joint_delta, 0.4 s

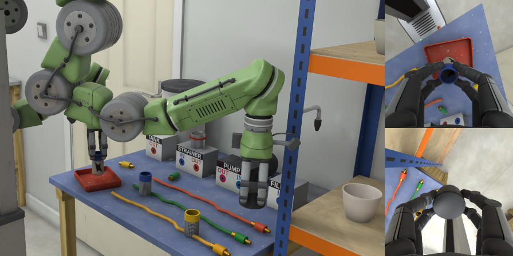R joints 57 -31 92 54 113 156 -159, 281 -510 212, 0 0 -100, -82 -57 0, 43, tips 19 -29 146, 18 30 146, -18 29 146, -18 -28 146. L joints -12 -36 49 102 118 150 10, 341 142 102, 1 0 -100, 50 86 0, 15, tips 19 14 146, 18 -16 146, -18 -18 146, -18 17 146. Torso joints 828. Base. Camera -541 -1066 667, 71 64 -30, 68 -73 4

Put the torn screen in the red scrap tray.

R500500500500500500500485t500519494i503471490m504471489r504528490 L505514467508526474518486t500492497i501512496m501514495r501486495
